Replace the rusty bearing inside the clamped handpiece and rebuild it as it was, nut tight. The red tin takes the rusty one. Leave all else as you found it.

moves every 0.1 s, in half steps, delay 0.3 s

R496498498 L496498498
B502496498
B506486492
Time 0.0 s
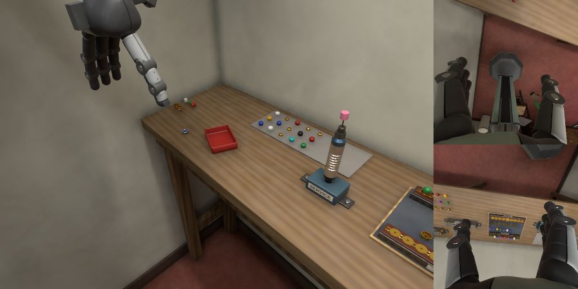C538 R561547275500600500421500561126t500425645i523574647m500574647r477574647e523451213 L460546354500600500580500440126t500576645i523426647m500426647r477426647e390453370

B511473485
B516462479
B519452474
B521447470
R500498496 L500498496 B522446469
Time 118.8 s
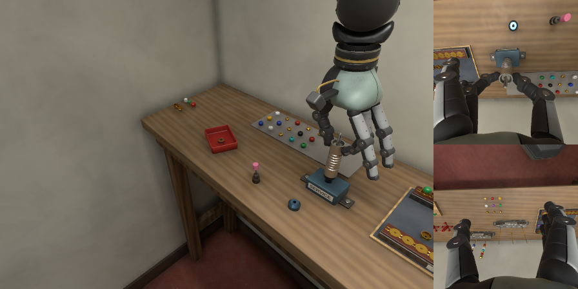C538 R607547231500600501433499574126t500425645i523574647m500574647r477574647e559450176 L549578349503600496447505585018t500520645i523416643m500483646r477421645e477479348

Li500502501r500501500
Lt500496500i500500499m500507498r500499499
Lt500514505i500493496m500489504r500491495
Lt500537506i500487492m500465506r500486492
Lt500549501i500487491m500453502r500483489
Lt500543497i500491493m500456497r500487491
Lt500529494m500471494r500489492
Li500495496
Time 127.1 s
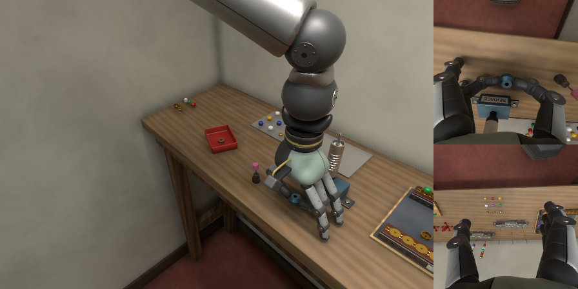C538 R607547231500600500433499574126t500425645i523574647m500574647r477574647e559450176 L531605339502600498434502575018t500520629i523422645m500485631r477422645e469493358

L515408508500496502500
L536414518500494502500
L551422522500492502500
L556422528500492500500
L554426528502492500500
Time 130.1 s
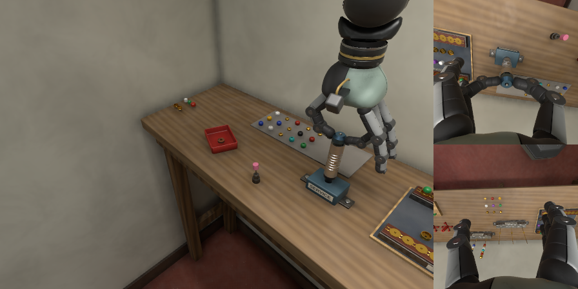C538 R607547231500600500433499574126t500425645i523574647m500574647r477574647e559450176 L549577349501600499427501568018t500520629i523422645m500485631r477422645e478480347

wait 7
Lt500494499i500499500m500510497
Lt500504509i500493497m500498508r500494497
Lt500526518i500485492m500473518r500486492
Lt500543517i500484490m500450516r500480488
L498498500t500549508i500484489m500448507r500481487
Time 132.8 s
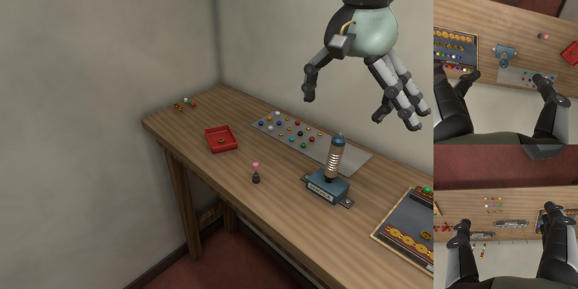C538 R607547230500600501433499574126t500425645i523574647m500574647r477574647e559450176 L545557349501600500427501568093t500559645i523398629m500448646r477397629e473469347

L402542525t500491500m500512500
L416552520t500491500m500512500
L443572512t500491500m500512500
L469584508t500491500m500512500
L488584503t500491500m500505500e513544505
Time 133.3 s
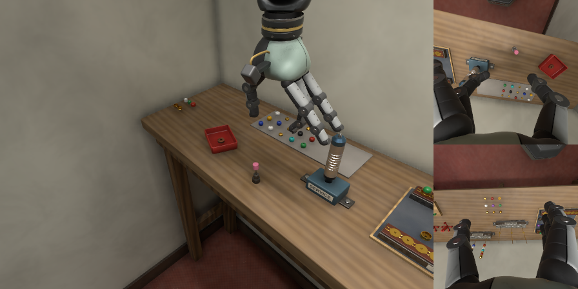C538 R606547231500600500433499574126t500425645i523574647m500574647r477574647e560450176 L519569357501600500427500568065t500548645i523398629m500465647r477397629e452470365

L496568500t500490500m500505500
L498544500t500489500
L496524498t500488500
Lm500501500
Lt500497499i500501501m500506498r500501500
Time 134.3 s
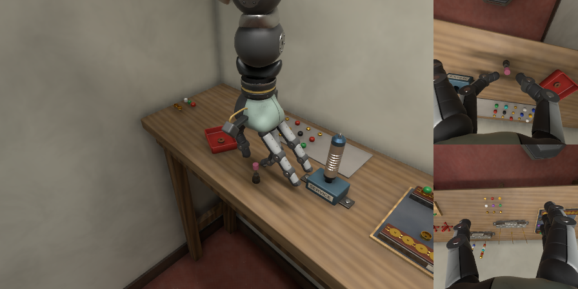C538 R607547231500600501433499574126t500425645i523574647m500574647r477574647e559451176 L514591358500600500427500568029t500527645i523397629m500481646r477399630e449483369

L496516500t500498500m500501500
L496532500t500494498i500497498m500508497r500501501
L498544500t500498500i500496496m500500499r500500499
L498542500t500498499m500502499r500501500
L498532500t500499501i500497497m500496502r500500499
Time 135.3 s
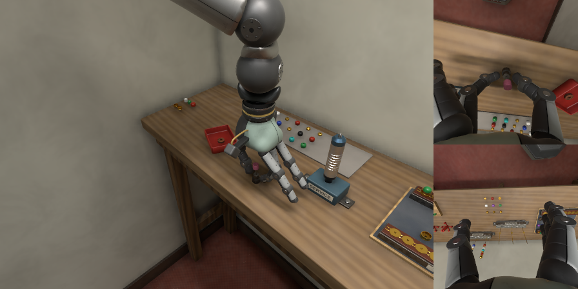C538 R607547231500600500433499574126t500425645i523574647m500574647r477574647e559451176 L514603358500600500427500568021t500521645i523398629m500482646r477399631e452491369

Lt500497500m500503500
Lt500495500m500505500
Lt500495500
Lt500495500m500505500
Lt500495500m500505500
Lt500495500m500505500
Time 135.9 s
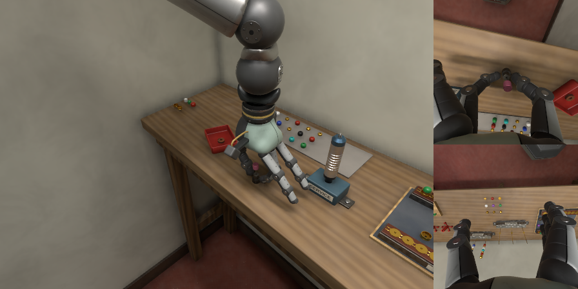C538 R607547231500600501433499574126t500425645i523574647m500574647r477574647e559451176 L514604359500600500427500568018t500519645i523397629m500483646r477397629e452491369

Lt500497500m500501500
L496498500t500496498i500501501m500506497r500501501
Lt500493496i500505504m500512494r500506505
Lt500490495i500506505m500517492
Li500506505r500506505
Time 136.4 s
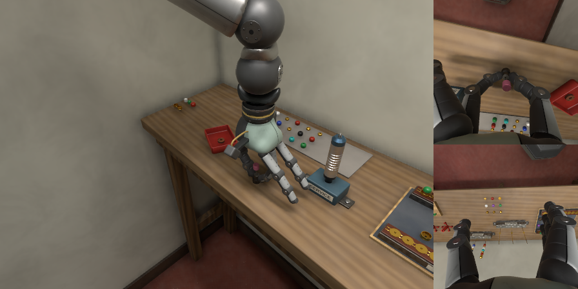C538 R607547231500600500433499574126t500425645i523574647m500574647r477574647e559451176 L514604359500600500427500568009t500514646i523397629m500487647r477397629e452491369

Lt500490496i500506505r500506505
L498496498i500506505r500506505
Li500507505r500507505
L498496500i500507504
L498496500i500507504
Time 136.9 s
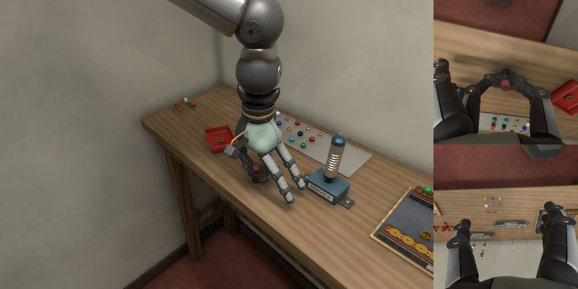C538 R607547231500600500433499574126t500425645i523574647m500574647r477574647e559451176 L514604359500600500427500568006t500513644i523405635m500489646r477405636e452491369

L498494500i500507504r500504502
L496492500i500507504r500504502
L496492500i500507504r500504502
Lr500505502
hold
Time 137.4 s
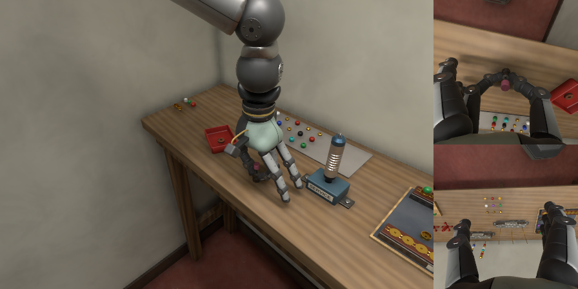C538 R607547231500600500433499574126t500425645i523574647m500574647r477574647e559451176 L514603358500600500427500568006t500513644i523415642m500489646r477413641e452491369

Lr500505502
Li500501500r500504502
L496494500e507492495
L496484500
L498468498
L498450500
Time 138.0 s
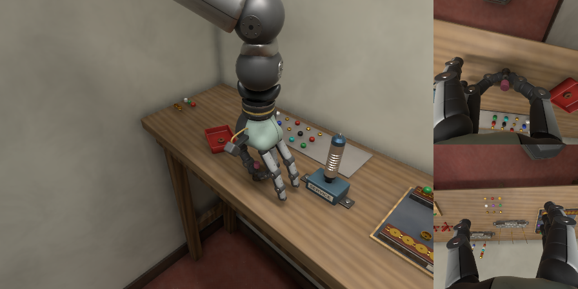C538 R607547231500600500433499574126t500425645i523574647m500574647r477574647e559451176 L514602359500600500427500568006t500513644i523421645m500489646r477420644e452490369

L498428500
L498410500
L498402498
L502398500e491442489
L513402494500492502500e506446481
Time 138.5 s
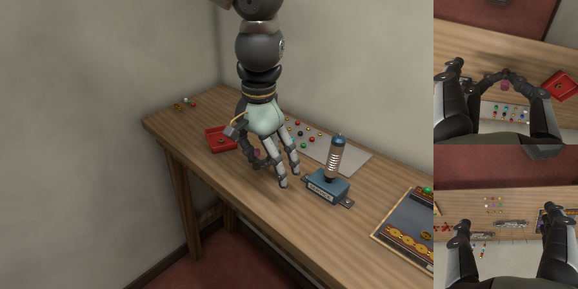C538 R607547231500600500433499574126t500425645i523574647m500574647r477574647e559450176 L514591359500600500427500568006t500513644i523422645m500489646r477422645e449483369

L535412490500476502500e527460473
L558430483500456500500e552466460
L578454477500436500500e573476447
L590470476500424500500e588488438
L592482474500422500500e589504434
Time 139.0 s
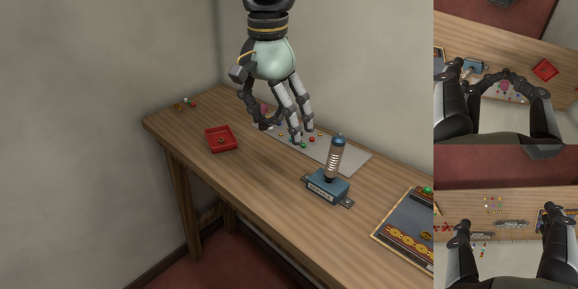C538 R606547231500600500433500574126t500425645i523574647m500574647r477574647e559450176 L518565357500600500421500562006t500513644i523422645m500489646r477422645e448469366

L584486476502428500500e583516434
L564494481500442500500e568516440
L547500485500460498500e549510452
L525506493502482498500
L512508497
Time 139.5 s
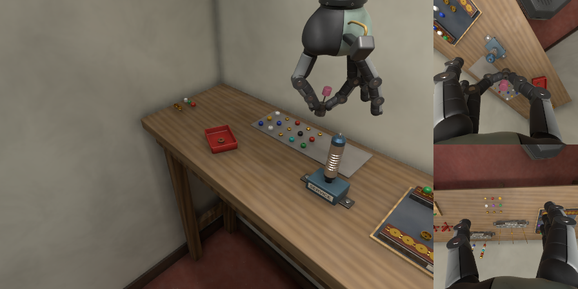C538 R607547231500600500433499574126t500425645i523574647m500574647r477574647e559450176 L542557351499600500400499500006t500513644i523422645m500489646r477422645e469467350

hold
hold
hold
L496504500
L494512501
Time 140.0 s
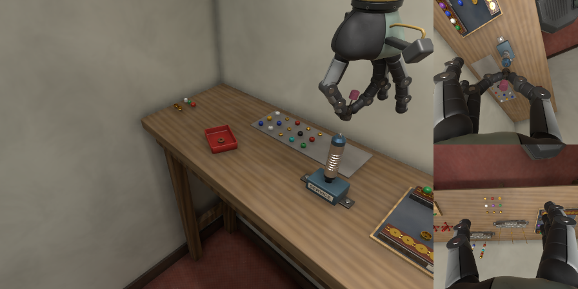C538 R607547231500600500433499574126t500425645i523574647m500574647r477574647e559450176 L550559349500600500402500482006t500513644i523422645m500489646r477422645e477469343

L494522501
L496526500
L496524500
L496516498
L496506498
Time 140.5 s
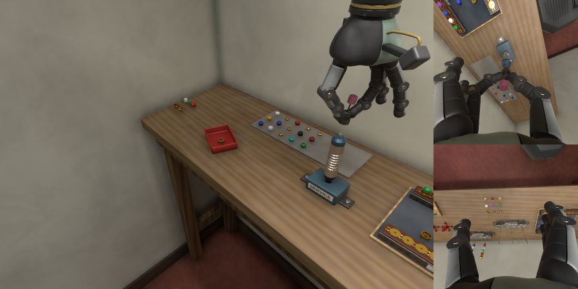C538 R607547231500600501433499574126t500425645i523574647m500574647r477574647e559450176 L549561349500600500402500482006t500513644i523422645m500489646r477422645e477470344

hold
hold
L496500500
L496502500
L496504500
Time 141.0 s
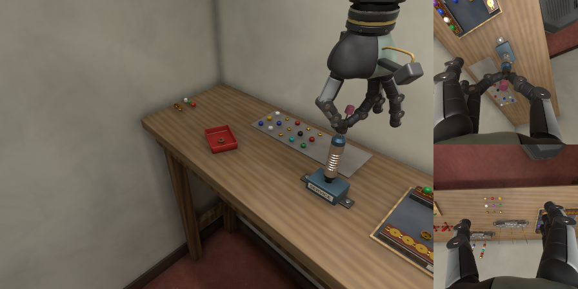C538 R607547231500600500433499574126t500425645i523574647m500574647r477574647e559450176 L549565349500600500402500482006t500513644i523422645m500489646r477422645e477473345

L496504500
L496504500
L496504498
L496506498
L496506500
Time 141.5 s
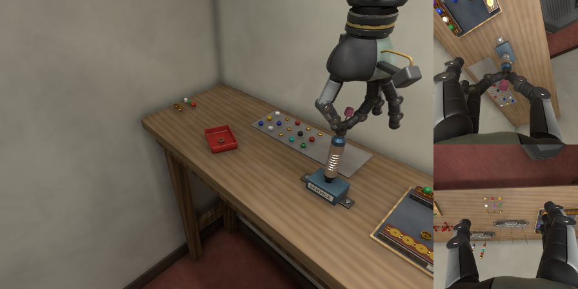C538 R607547231500600500433499574126t500425645i523574647m500574647r477574647e559450176 L549567349500600500402500482006t500513644i523422645m500489646r477422645e477473345

L496498500
Li500501500m500514495
hold
hold
hold
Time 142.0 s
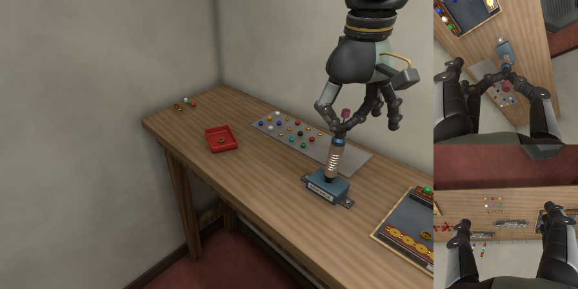C538 R607547231500600501433499574126t500425645i523574647m500574647r477574647e559450176 L549567349500600501402500482006t500513645i523422645m500489646r477422645e477474345

hold
L496500498500544500500
L496500498500592500500
L496500498498610500500
L496500498498610500500
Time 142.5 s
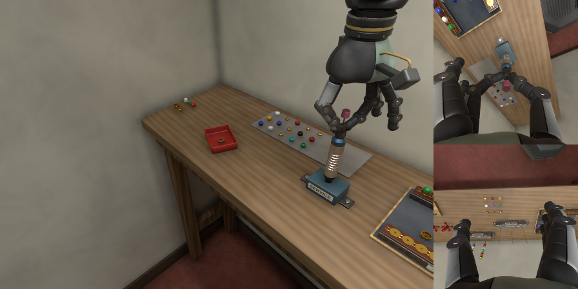C538 R607547231500600500433499574126t500425645i523574647m500574647r477574647e559450176 L549567349500600501402500482006t500513645i523423645m500489646r477422645e477474345

L494500499500612500500e507494489
L494500499500610500500e506504495
L496500500500610500500e506506495
L496500500500610500500e504504496
L494500501500610500500e506504495
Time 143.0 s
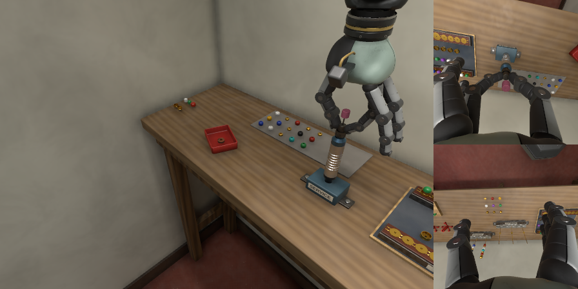C538 R607547231500600501433499574126t500425645i523574647m500574647r477574647e559450176 L549567349500600500437500578006t500513645i523423645m500489646r477422645e477469343

L496500500500610500500e504508498
L496500500502610500500e506506495
L496500500502610498500e507502493
L496500500500610500500e504504496
L496500500500610500500e506506495
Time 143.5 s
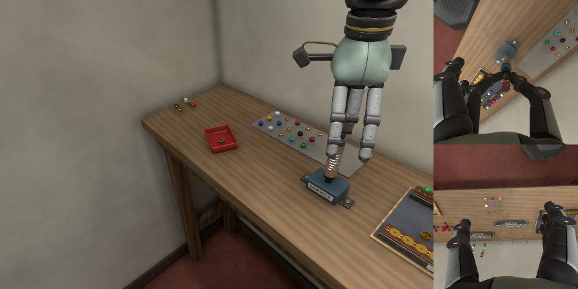C538 R607547231500600501433499574126t500425645i523574647m500574647r477574647e559450176 L549567349500600499525501597006t500513645i523423645m500489646r477422645e477469343

L496500500500612500500e506506495
L496500500500612498500e504500496
L496500500500610498500e504504498
L496500500502610498500e506506497
L496500500500608498500e506506497
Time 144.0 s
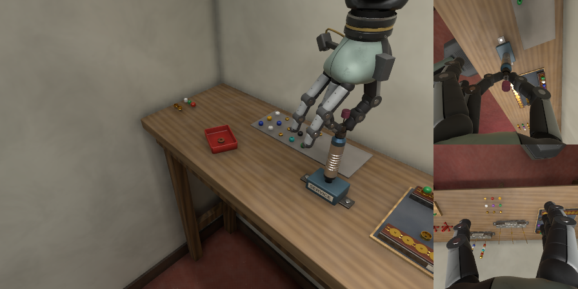C538 R607547231500600501433499574126t500425645i523574647m500574647r477574647e559450176 L549567349500600500599501516006t500513645i523423645m500489646r477422645e477469343

L498500500500608500500e506506495
L498498500500610498500e506506497
L498498500500610498500
L496496500500610498500
L496494500500602500500
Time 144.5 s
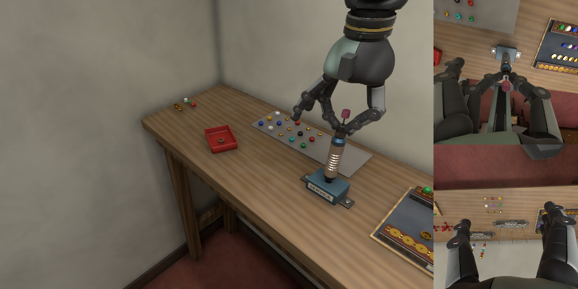C538 R607547231500600500433499574126t500425645i523574647m500574647r477574647e559450176 L549567349500600500564500423006t500513645i523423645m500489646r477422645e477469343

L498494500500564500500
L496494500500522498500
hold
hold
L496498500500500500500
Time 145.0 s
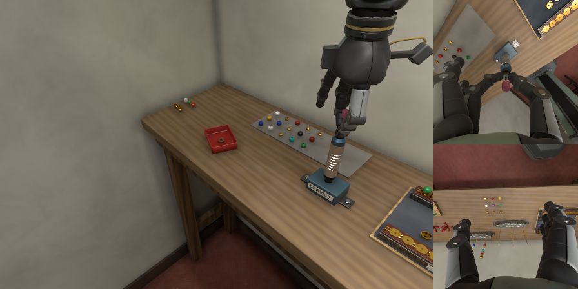C538 R607547231500600500433499574126t500425645i523574647m500574647r477574647e559450176 L549567349500600500489500401006t500513645i523423645m500489646r477422645e477465340

hold
hold
hold
L496498500
hold
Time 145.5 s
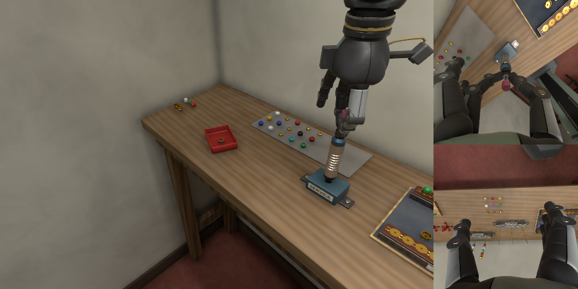C538 R607547231500600501433499574126t500425645i523574647m500574647r477574647e559450176 L549567349500600500488500401006t500513645i523423645m500489646r477422645e477464340

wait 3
L496496500t500495498m500507497
L496494498500490500500t500501500m500500501
L498496498500448500500m500499500
L498498500500406500500t500501500
L496500500500386500500t500501500m500500499
L496502500500382500500t500502500i500498499m500499499r500498499
L496502500500382500500t500505499i500495498m500495499r500496498
L496502498500382500500t500507500i500488494m500492500r500487493
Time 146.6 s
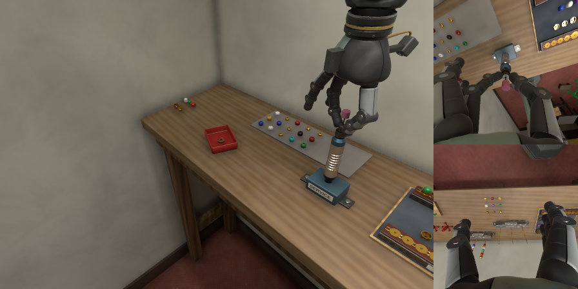C538 R607547231500600500433499574126t500425645i523574647m500574647r477574647e559450176 L549567349500600500536500407010t500515645i523423645m500487647r477422645e477467342

L496502498500382500500i500486492m500494500r500486492
L496502498500384500500i500487492r500487492
L496500500500386500500i500488492r500488491e506518499
L496500500500388500500i500491493m500499500r500490492
L496500500500386500500i500493494e507510495
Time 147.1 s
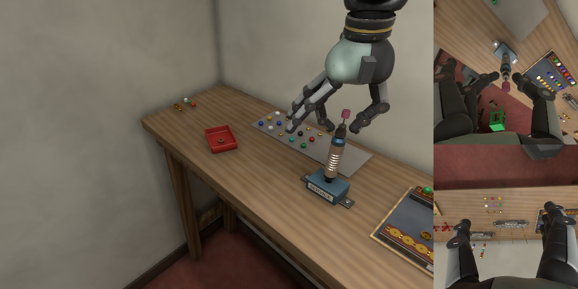C538 R607547231500600500433499574126t500425645i523574647m500574647r477574647e559450176 L549568349500600500600500491023t500521645i523411639m500480646r477410639e477475346

L496502498500388500500i500495496r500496497e509502491
L498500498500388500500r500498498e505502493
L496500498500390500500e506506495
L496502500500388500500e504504496
L496500500500388500500e506508495
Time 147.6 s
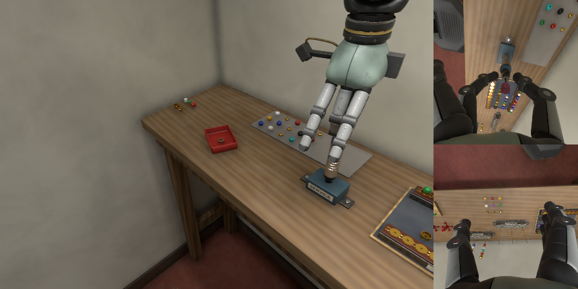C538 R607547231500600500433499574126t500425645i523574647m500574647r477574647e559450176 L549568349500600500564500577025t500522645i523399630m500480646r477399630e477478347

L496500500500386500500e506508495
L496500500500386500500e504502496
L496502498500390500500e504504496
L496500498500388498500e504504498
L496500500500388500500e504504496
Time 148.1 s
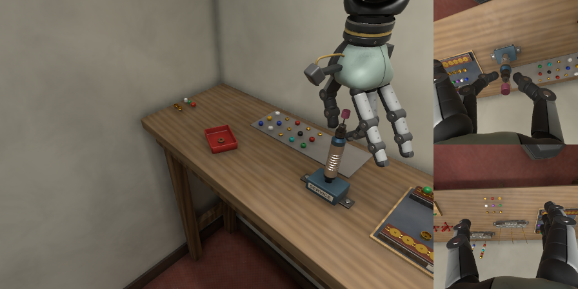C538 R607547231500600500433499574126t500425645i523574647m500574647r477574647e559450176 L549569349500600500454500589025t500522645i523397629m500479646r477398629e477479347

L496500500500388500500e506506495
L496502500500388500500e506506495
L496502500500390500500e504504496
L496500498500386500500t500497500m500502500e504510498
L496500498500384500500t500494500m500505500
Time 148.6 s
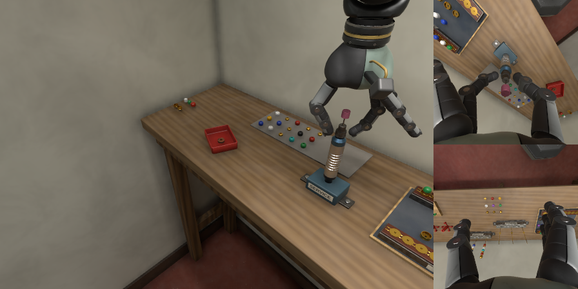C538 R607547231500600500433499574126t500425645i523574647m500574647r477574647e559450176 L549570349500600500400500504025t500522645i523397629m500479646r477398629e477480347

L496502500500398498500
L496502500500442498500t500494500m500505500
L496498500500482500500t500494500m500505500
L498496498500498500500t500499500m500505500
L498498498t500496498m500504498
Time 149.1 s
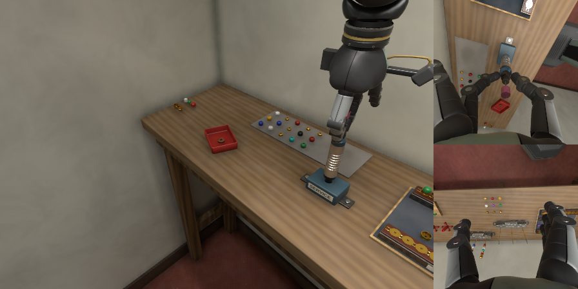C538 R607547231500600500433499574126t500425645i523574647m500574647r477574647e560450176 L549570349500600500441500419016t500518645i523397629m500483646r477398629e477483348

L496498500500516500500t500492496i500503503m500510495r500502502e505484489
L496500500500558500500t500491496i500507506m500512494r500505504e504470485
L496498500500596500500t500494498i500508506m500508497r500506505
L496496500500610500500t500493497i500507506m500508497r500506505
L496496500500612498500t500492497i500506505m500510496r500506505
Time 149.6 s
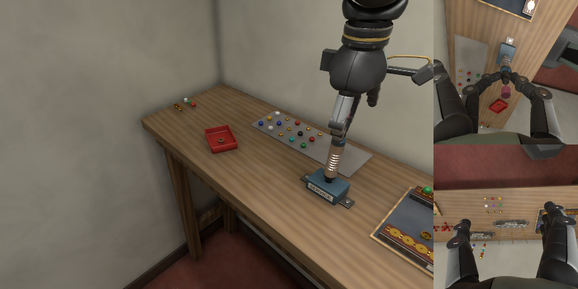C538 R607547231500600500433499574126t500425645i523574647m500574647r477574647e559450176 L549570349500600500435500424012t500516645i523398630m500486646r477399630e477482348

L496498498500612498500t500491497i500507504m500512496r500507505
L496498500500614500500t500491496m500513495r500507504
L498498498500616500500i500503502r500507504e509474477
L498496498500614500500r500507504
L496496498500616500500r500506503
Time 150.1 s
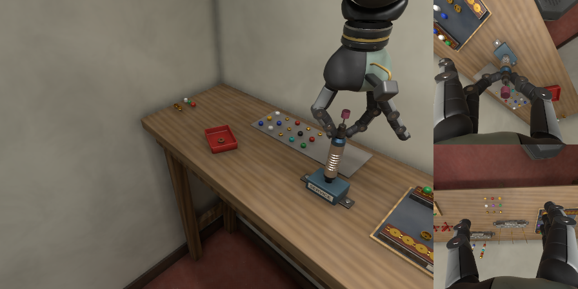C538 R607547231500600500433499574126t500425645i523574647m500574647r477574647e559450176 L549570349500600500400500506012t500515645i523408638m500486646r477407636e477475346

L496498500500614498500r500505503
L496498500500612498500r500505503e505490489
L496496498500610500500e505502493
L496498498500610500500r500505503e506506495
L498498498500610500500e505504493
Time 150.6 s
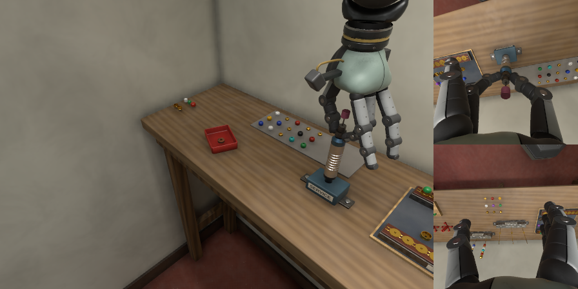C538 R607547231500600500433499574126t500425645i523574647m500574647r477574647e559450176 L549571349500600500469500595011t500515645i523414642m500486646r477417642e478468341

L496496498500610500500e505502493
L496496498500610500500e504506498
L496498500500612498500e506506497
L496498500500608498500e504502496
L496496498500610498500e506502495
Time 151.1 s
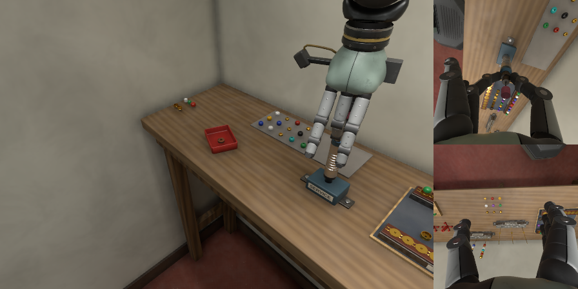C538 R607547231500600500433499574126t500425645i523574647m500574647r477574647e559450176 L549571349500600500567500574011t500516645i523413642m500487646r477422645e478467341

L496496498500610500500e506504495
L496498500500610500500e506508497
L496498498500610498500e506506497
L496496498500610498500e504504498
L496496500500612498500e506504495
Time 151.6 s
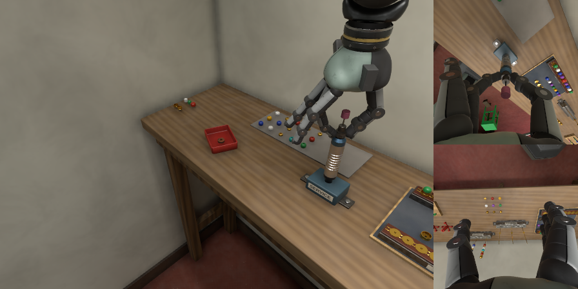C538 R607547231500600500433499574126t500425645i523574647m500574647r477574647e559450176 L549571349500600500598500480011t500516644i523413642m500486646r477422645e478467340

L496498500500612500500e505502493
L496498498500608500500e505502493
L496496498500592498500t500494498i500499499m500508497
L496496498500550498500t500499500i500499500m500501500
L498496498500496500500t500501500m500499500e504516504
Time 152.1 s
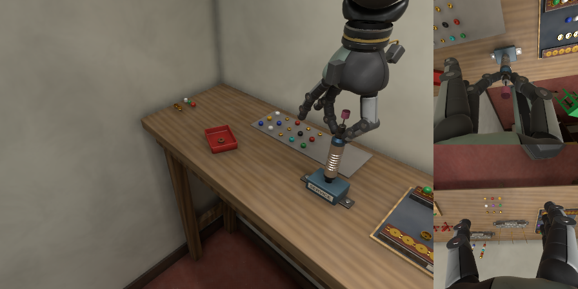C538 R607547231500600500433499574126t500425645i523574647m500574647r477574647e559450176 L549571349500600500532500405011t500515644i523413642m500486646r477422645e478467340

L498498500500436500500t500501500i500499499e504544522
L496500500500396500500t500501500
L494500501500382500500t500502500i500501501m500501499e502546520
L496498500500382500500t500505500m500497500r500498499
L496498500500386500500i500500501m500496500
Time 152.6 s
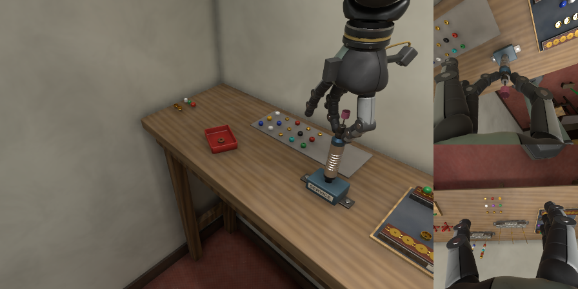C538 R607547231500600501433499574126t500425645i523574647m500574647r477574647e559450176 L550570349500600500532500405015t500517645i523414642m500483647r477422645e478469342

L496498498500388500500t500503500i500499499m500497500e506524501
L496500498500386500500t500502500i500493495r500488493
L496498500500386500500i500491494m500499500r500486492e510520497
L496500500500386500500i500485489r500486492e509514495
L498498500500386500500r500488492e507504493
